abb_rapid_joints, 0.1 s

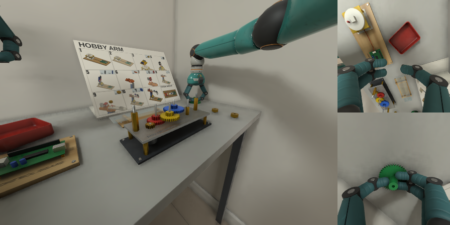R joints 97 57 -61 41 83 -88 -68, 664 -406 785, -1 -2 -100, 29 96 -2, 11, tips 0 -17 130, 12 11 130, -12 10 130. L joints 126 67 -81 102 -73 91 57, 507 160 953, 0 0 -100, 100 -9 0, 26, tips 0 22 129, 12 -21 131, -12 -21 131. Torso joints 373. Base. Camera 179 -38 936, 86 -38 -34, -40 -91 0
T_ROB_R: MoveAbsJ [97.1,56.7,-61.4,40.8,82.6,-87.9,-67.7], vmax, fine, tool0;
T_ROB_R: g_MoveTo 10.9;
T_ROB_R: Set_thumb [0.0,-17.2,129.6];
T_ROB_R: Set_index [11.5,11.1,130.3];
T_ROB_R: Set_middle [-11.5,10.4,130.3];
T_ROB_L: MoveAbsJ [126.4,67.2,-81.3,101.6,-72.7,91.0,57.2], vmax, fine, tool0;
T_ROB_L: g_MoveTo 25.6;
T_ROB_L: Set_thumb [0.0,21.8,129.5];
T_ROB_L: Set_index [11.5,-20.8,130.7];
T_ROB_L: Set_middle [-11.5,-21.0,130.7];
Set_torso [373.0];
Set_base [0.0,0.0,0.0];

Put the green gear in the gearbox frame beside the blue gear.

T_ROB_R: MoveAbsJ [97.0,56.6,-61.4,40.7,82.6,-87.9,-67.8], vmax, fine, tool0;
T_ROB_R: g_MoveTo 7.7;
T_ROB_R: Set_thumb [0.0,-18.4,129.7];
T_ROB_R: Set_index [11.5,6.1,130.3];
T_ROB_R: Set_middle [-11.5,5.4,130.3];
T_ROB_L: MoveAbsJ [126.5,67.1,-81.3,101.6,-72.7,91.0,57.2], vmax, fine, tool0;
T_ROB_L: g_MoveTo 26.0;
T_ROB_L: Set_thumb [0.0,21.7,129.5];
T_ROB_L: Set_index [11.5,-20.9,130.6];
T_ROB_L: Set_middle [-11.5,-21.4,130.6];
Set_base [-0.2,0.0,0.0];
